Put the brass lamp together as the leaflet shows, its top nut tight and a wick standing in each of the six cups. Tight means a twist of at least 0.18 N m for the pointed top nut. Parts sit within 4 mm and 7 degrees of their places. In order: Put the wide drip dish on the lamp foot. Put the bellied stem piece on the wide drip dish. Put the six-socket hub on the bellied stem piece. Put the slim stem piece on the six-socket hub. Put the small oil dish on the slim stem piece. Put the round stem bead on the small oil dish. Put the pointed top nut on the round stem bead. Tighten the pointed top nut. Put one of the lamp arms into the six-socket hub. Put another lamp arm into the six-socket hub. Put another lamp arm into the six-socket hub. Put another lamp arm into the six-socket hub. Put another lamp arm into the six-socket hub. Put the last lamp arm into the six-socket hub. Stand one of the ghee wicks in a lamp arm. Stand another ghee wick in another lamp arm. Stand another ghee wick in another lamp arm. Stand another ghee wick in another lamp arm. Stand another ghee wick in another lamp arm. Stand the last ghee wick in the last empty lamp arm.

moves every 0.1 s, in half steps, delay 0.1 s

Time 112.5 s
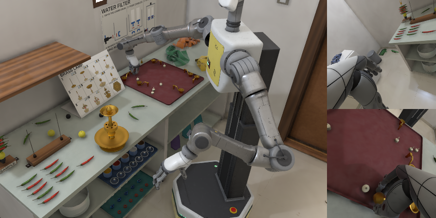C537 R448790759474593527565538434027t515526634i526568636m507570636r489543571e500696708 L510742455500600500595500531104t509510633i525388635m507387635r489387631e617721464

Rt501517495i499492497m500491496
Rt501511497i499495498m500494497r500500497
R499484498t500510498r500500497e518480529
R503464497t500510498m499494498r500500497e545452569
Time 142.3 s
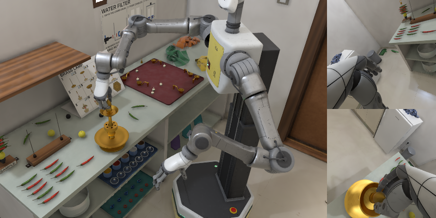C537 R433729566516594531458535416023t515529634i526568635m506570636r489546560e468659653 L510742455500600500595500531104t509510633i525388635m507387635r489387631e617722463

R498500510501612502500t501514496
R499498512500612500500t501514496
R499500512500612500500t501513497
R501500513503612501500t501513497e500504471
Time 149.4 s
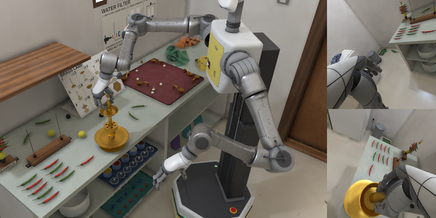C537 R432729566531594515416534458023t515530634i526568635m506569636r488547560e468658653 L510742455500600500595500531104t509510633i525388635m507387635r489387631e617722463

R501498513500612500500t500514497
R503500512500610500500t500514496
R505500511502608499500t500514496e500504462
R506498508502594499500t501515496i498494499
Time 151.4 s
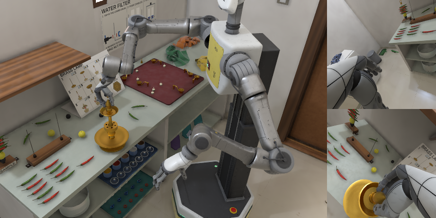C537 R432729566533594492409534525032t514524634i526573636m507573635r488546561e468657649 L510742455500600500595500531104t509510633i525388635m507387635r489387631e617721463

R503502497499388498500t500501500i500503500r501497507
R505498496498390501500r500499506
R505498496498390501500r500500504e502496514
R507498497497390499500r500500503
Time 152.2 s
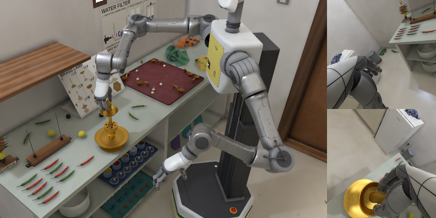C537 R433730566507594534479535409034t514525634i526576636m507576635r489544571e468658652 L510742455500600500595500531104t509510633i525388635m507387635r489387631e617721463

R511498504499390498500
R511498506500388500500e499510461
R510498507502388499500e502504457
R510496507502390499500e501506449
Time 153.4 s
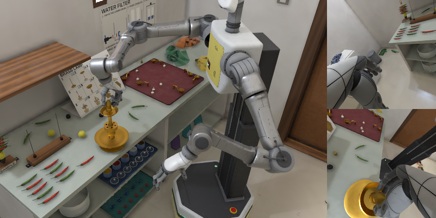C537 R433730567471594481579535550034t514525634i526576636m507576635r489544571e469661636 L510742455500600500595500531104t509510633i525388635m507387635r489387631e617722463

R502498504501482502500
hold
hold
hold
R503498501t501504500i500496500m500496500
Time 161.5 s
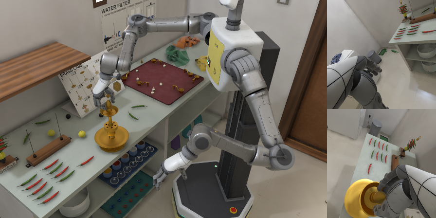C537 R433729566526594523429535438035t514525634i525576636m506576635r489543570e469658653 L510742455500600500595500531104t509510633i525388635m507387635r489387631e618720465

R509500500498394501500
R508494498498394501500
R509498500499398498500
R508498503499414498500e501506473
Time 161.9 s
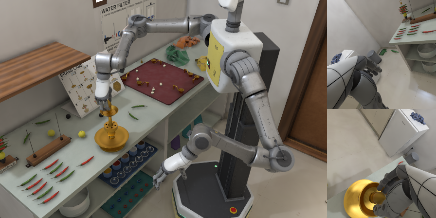C537 R433729566504594534486535407034t514525634i525576636m506576635r489544571e468659652 L510742455500600500595500531104t509510633i525388635m507387635r489387631e617721464

R508498503499430498500 Le497496503
R506498504500448500500
R506500504500466500500
R503496501500484500500
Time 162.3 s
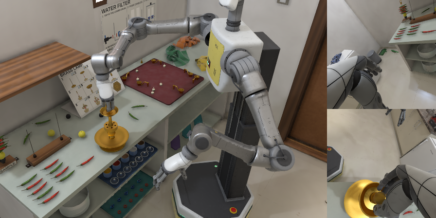C537 R433729566488594532531534411034t514525634i525576636m506576635r489544571e469661648 L510742455500600500595500531104t509510633i525388635m507387635r489387631e618721465

hold
hold
R502498504500500500500
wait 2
Rt500502500i500497500m500499500
R503496503t501505500i500494500m500495500
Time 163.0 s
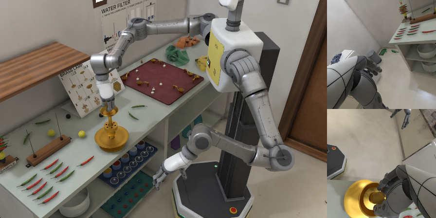C537 R433729566487594532535534413033t514526634i525575636m506576635r489544571e469661647 L510742455500600500595500531104t509510633i525388635m507387635r489387631e617720464

R503496503500502500500t501505500i500494500
Rt500502500i500494500m500495500
R502498504500504500500t500500499i500494500m500495500
R501498502500510500500i500499500m500495500
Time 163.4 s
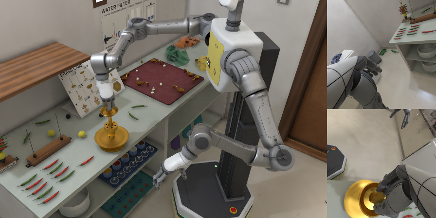C537 R433729566487594532534534413026t515528635i526569636m506571635r489544571e469661647 L510742455500600500595500531104t509510633i525388635m507387635r489387631e617720464

R501498502500524500500t501507499i499497499m500499499e499496498
R499498503500542500500t501513498i499495498m500498498r500500497
R495498504500572500500t502516497i499494498m500496498
R495500504500598500500t501514497i499493498m500494498r500500497e499488518
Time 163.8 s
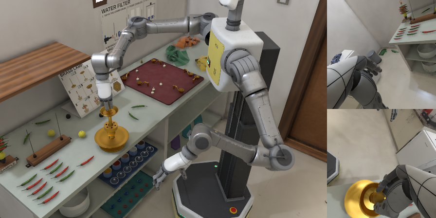C537 R433729566496594535511535407024t515529634i526568636m506570635r489544570e469660648 L510742455500600500595500531104t509510633i525388635m507387635r489387631e618720465

R493498503499610503500t501514496i499492497r500500497
R494498505499612503500t501514496m500492497r500500497
R494498507499612503500t501514496r500500497
R495498509501614502500t501514496i498493498r500501497e499496494
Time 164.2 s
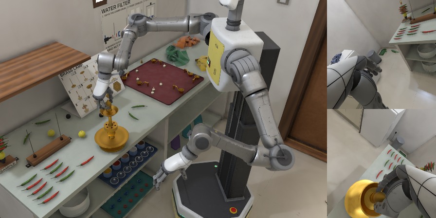C537 R433729566523594526439535429023t515530634i527568635m507571635r489544566e469658653 L510742455500600500595500531104t509510633i525388635m507387635r489387631e618720465

R498498510500614500500t501514496r500501497e499496487
R500498509500610500500t501514496r500501497
R501498511503594501500t501514497
R502496508503576501500t501514497r500501498
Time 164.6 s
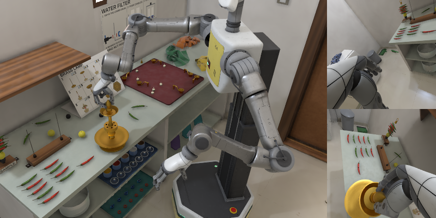C537 R432729566535594500406535498023t515530634i526568635m507570635r489545562e468658652 L510742455500600500595500531104t509510633i525388635m507387635r489387631e617721464

R503498507500554500500t501514497
R504498505500536500500t501515496m500495498r500502499
R503498503502520499500
hold
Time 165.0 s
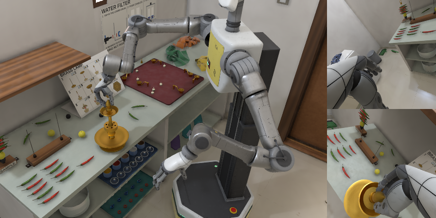C537 R432729567532594488412534533023t515530634i526569636m507569635r489547560e468659649 L510742455500600500595500531104t509510633i525388635m507387635r489387631e617721464

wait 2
Rt502519495i498489497m499493498r500499500
Rt504532488i497483494m499487495r500499501
Rt506542481i496478491m499482492
Rt506542481i495478491
R501498502500502500500t506542480i495477491m499480491r500500499
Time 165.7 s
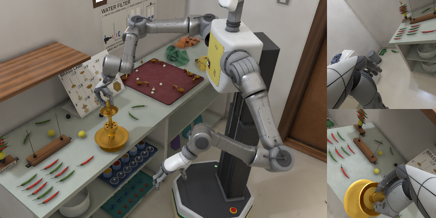C537 R432729566532594488412534534022t515531634i527568635m506569635r489546561e468659649 L510742455500600500595500531104t509510633i525388635m507387635r489387631e617721464

Rt506542480
R502498504497504499500t506542480
R502498504497506499500t505542480i496476490
R502500504500512500500t505542480r500501500
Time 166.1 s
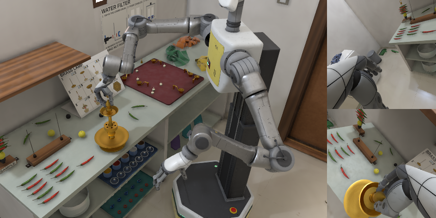C537 R433729566532594488413534535021t515531634i526568636m504568634r489546560e468659649 L510742455500600500595500531104t509510633i525388635m507387635r489387631e617721464

R502500504500518500500t505542480
R503498505499524498500t505542480m502482492
R503498505501530497500t505542480
R504498505502534499500t505542480
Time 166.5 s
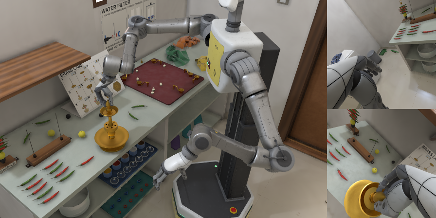C537 R432729566530594484417534545021t515531634i525568636m505568634r489547560e468660648 L510742455500600500595500531104t509510633i525388635m507387635r489387631e617721464

R503498503500534500500t505543480
R503500503499534498500t505543480
R503498503499534498500t505543480
R503498501500534500500t505543480m498483492
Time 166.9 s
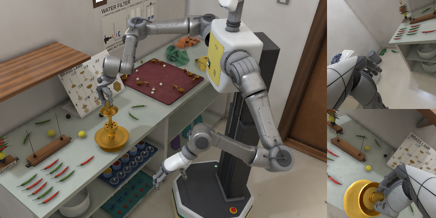C537 R433729567525594477430534563022t515530634i524569636m507568635r489547560e469661646 L510742455500600500595500531104t509510633i525388635m507387635r489387631e617721464

R502498499500534500500t505543480e501500484
R499498498499530498500t505543480m499487494
R497498499500524500500t504543480i498474490m501491496
R497498503500518500500t504543480
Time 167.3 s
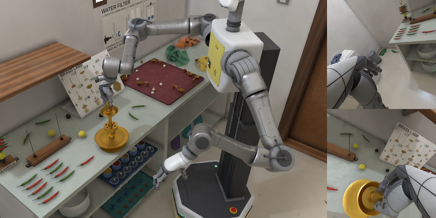C537 R434729566519594471448534578019t515530634i524569636m505562633r489547560e469661643 L510742455500600500595500531104t509510633i525388635m507387635r489387631e617721464

R496498506500512500500t504543480
Rt504543479
Rt504543480
Rt504543480m499492496
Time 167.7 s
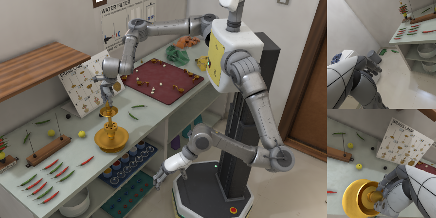C537 R434729566517594471454534582019t515530634i526568636m507562633r489547560e469662643 L510742455500600500595500531104t509510633i525388635m507387635r489387631e617721464

Rt504543480
R501500502500500500500t504543480
Rt504543479
Rt504543479i495474489m500493497
Rt504543479
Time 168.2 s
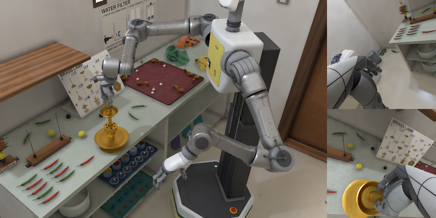C537 R434729566517594471453534582018t515531634i527569636m506562633r489547560e469661643 L510742455500600500595500531104t509510633i525388635m507387635r489387631e617721464

R502498504t504542479
Rt504542480i497473489
Rt504541480
R499498503t504541480i496472488
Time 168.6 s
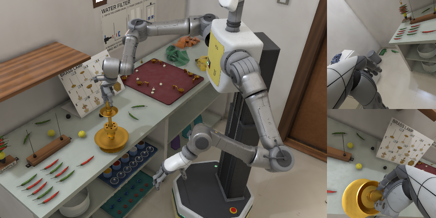C537 R435729566517594471454534582016t516533634i528569636m507560632r489547560e469661643 L510742455500600500595500531104t509510633i525388635m507387635r489387631e617721464

Rt504541480m500498500
Rt504540480i489472488m500502502
Rt504540480m500503502
Rt504540481i485473488
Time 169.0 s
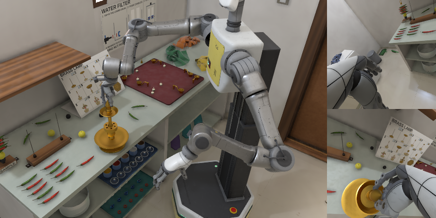C537 R435729567518594471454534582012t516534633i537567635m506557631r489547560e469662643 L510742455500600500595500531104t509510633i525388635m507387635r489387631e617721464

Rt503531488i485476490m500501501
R491498504t501511497i498491498m500499500
R486498504498502501500t500499500i513497499
R488498503m500500499
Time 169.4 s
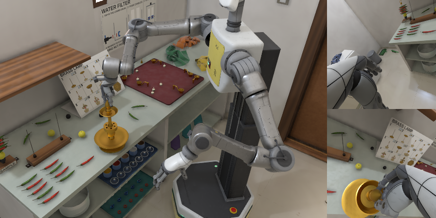C537 R434729567517594471454534582015t516532634i530570636m506558632r489547560e469662643 L510742455500600500595500531104t509510633i525388635m507387635r489387631e617721464

Rt500501499i504500499m500502499
Ri502502500m500502500
Rt500502499i498505500m500506501r500499503
Rt500500499i496506500m501511502r500498505
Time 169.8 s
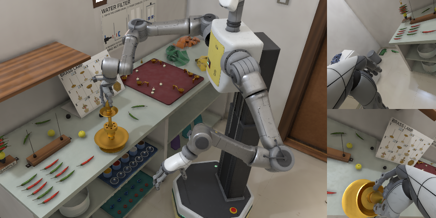C537 R433730567517594470455534582022t515527634i537569635m506561632r489547560e469662643 L510742455500600500595500531104t509510633i525388635m507387635r489387631e617721464

Rt500497499i493508500m501517502r500499506
Rt499495500i495507500m501516502r500499506
Rt499495500i495504500m500508501r500499505
Rt499497501i496501500m500501501r500498504
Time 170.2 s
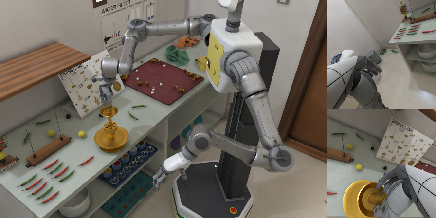C537 R433729567517594470455534582040t514522634i530578635m507579635r489545568e469662643 L510742455500600500595500531104t509510633i525388635m507387635r489387631e617721464

Rt500501500
Ri498500500
Rr500500501
Rt500501500
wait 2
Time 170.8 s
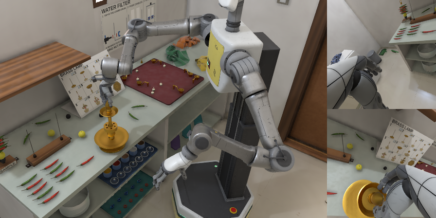C537 R433729567517594470455534582040t514522634i526579635m507579635r489543571e469661643 L510742455500600500595500531104t509510633i525388635m507387635r489387631e617721464

R501498497500496500500t500502500i500497500m500497500
R499496494500488500500t500504500i500498500
R500498496500470500500t501518496i499492498m499491497r500500498
R499498498500454500500t500501500i500499500m500499500r499500500
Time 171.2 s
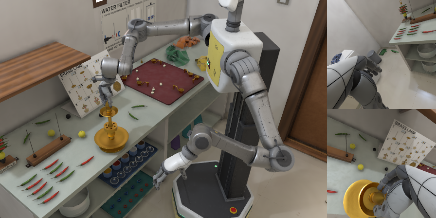C537 R432729565520594473445534576030t515528633i525575635m507574635r489543571e469661643 L510742455500600500595500531104t509510633i525388635m507387635r489387631e617721464

R500498500500444500500m500502501r500500501
R499498503498442501500t499494501r500500501
R499500503498448501500t500498501e499496512
R502498499498458501500
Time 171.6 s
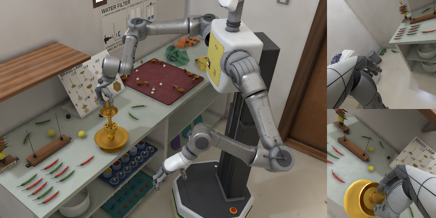C537 R432729565529594482421534551034t514525634i526576635m507576636r489543571e469661645 L510742455500600500595500531104t509510633i525388635m507387635r489387631e617721464

R502498499498470501500
R503500501500482500500
R501498502500490500500
hold
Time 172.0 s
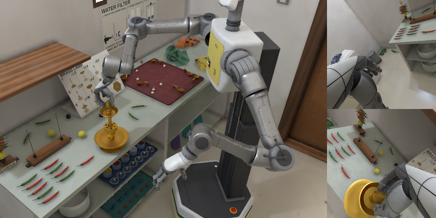C537 R432729565532594488412534534034t514525634i526576635m507576636r489543571e469660647 L510742455500600500595500531104t509510633i525388635m507387635r489387631e617720464

hold
hold
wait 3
Rt501505500i500497500m500496500
Rt501506500i500496500m500494500
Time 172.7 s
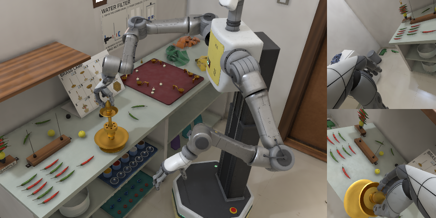C537 R432729565532594488412534533032t515526634i526575635m507575636r489543571e469660647 L510742455500600500595500531104t509510633i525388635m507387635r489387631e617720464

Rt501506500i500496500m500494500
Rt500500499i500496500m500494499
R502498504i500496500m500499499
Ri500498500
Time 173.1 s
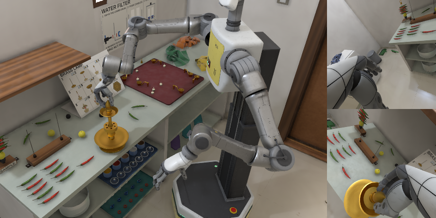C537 R432729565532594488412534533026t515528634i526570635m507570636r489543571e469660647 L510742455500600500595500531104t509510633i525388635m507387635r489387631e617720464

Rt502518496i499495498m500492497r500500499
Rt503531490i498489496m499486495r500500497
Rt504532489i498487496m499485495r500500497
Rt503530489i498487496m499485494r500500497
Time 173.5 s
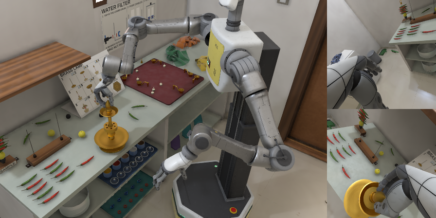C537 R432729565532594488412534533023t515531634i525570635m507570635r489543569e469660647 L510742455500600500595500531104t509510633i525388635m507387635r489387631e617720464

Rt504534487i498485495m499483493r500500497
Rt504538484i497483494m499481491r500500497
Rt505541481i497481493m499479490r500500497
R501498502500502500500t505541481r500501497
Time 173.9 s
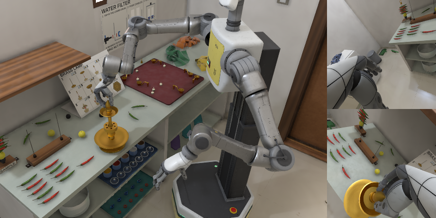C537 R432729565532594489412534533022t515531634i525570635m506569635r489543566e469660647 L510742455500600500595500531104t509510633i525388635m507387635r489387631e617720464

R501498502498504501500t505541481r500501497
R500498504497508499500t504540481r500501497
R500498504499510498500t504540481r500501498
R501498502500512500500t504541481r500501498
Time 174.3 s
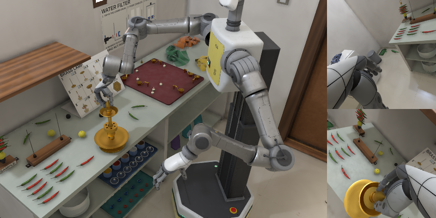C537 R433729565532594487413534536021t515532634i526570635m504568635r489545562e469660648 L510742455500600500595500531104t509510633i525388635m507387635r489387631e617720464

R501498502500516500500t504540481i497480492m501481491r500502499
R500498504500516500500t504540481
R501498502500494500500t504540481
Rt504540481
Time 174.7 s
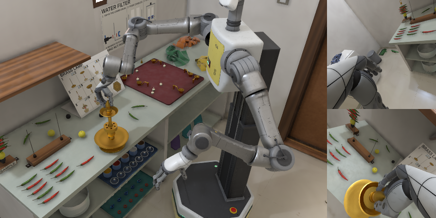C537 R433729565530594485416534542020t516532634i527569635m504568635r489547560e469661647 L510742455500600500595500531104t509510633i525388635m507387635r489387631e617720464

Rt503540481m502482491
Rt503540481i496479492
Rt503540481
R500498500498504501500t503540481
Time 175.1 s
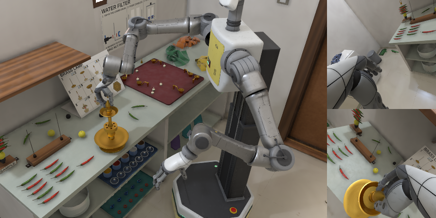C537 R433729566531594486414534539020t516532634i527570635m506568635r489547560e469660647 L510742455500600500595500531104t509510633i525388635m507387635r489387631e617720464

R497498499497508499500t503540481
R496498500497514499500t503540481
R496498500497522499500t503540481
R497498499498528501500t503540481
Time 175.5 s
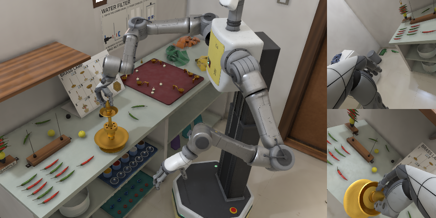C537 R433729566530594484418534546021t515532634i528569635m506568635r489547560e469661647 L510742455500600500595500531104t509510633i525388635m507387635r489387631e617720464

R498498501498530501500t503541481
R497498503498530501500t503541481
R498498505498532501500t503542481m499482492
R498498505499530498500t503542481m499483492e500498487
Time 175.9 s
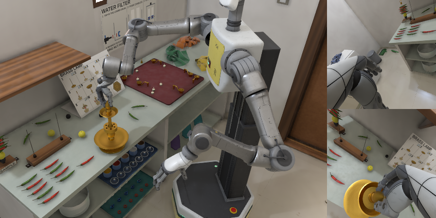C537 R433729565525594477429534562021t515531634i527569635m507567635r489547560e469662645 L510742455500600500595500531104t509510633i525388635m507387635r489387631e617720464

R498498505499526498500t504542480
R498498505500520500500t504542480
R498498505500516500500t504542480m498485493
Rt504542480
